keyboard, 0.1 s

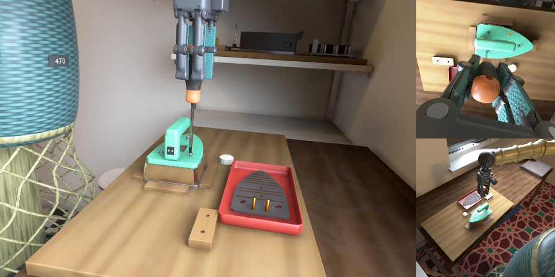R -20 43 525, 0 100 0, 35 0 94, 31. Camera 280, 2 31 95, 100 -5 0

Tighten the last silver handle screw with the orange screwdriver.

> a1 e11 x5
